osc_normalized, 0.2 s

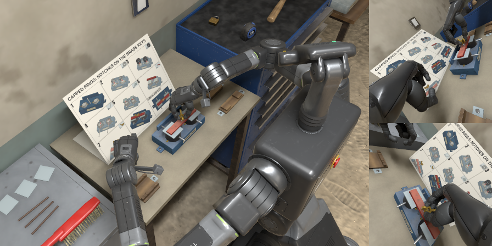R 434 -2 110, -1 2 -100, 84 55 1, 10, tips 15 32 124, 23 56 125, 6 57 125, -10 43 56, -22 42 51. L 450 226 120, 27 -31 -91, -62 67 -41, 9, tips 17 -30 106, 18 -64 108, 6 -44 74, -10 -40 66, -21 -39 59. Base. Camera -118 660 1157, 39 -48 -78, -77 -63 0

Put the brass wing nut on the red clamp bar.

[-0.001, 0.000, -0.025, 0.000, 0.000, 0.000, 1.00, 0.000, 0.000, 0.000, 0.000, 0.000, 0.000, 0.000, 0.000, 0.000, 0.000, 0.000, 0.000, 0.000, 0.000, 0.000, -0.002, 0.000, 0.001, 0.000, 0.000, 0.000, 0.81, 0.000, 0.000, 0.000, 0.000, 0.000, 0.000, 0.000, 0.000, 0.000, 0.000, 0.000, 0.000, 0.000, 0.000, 0.000, 0.000, 0.000, 0.000]
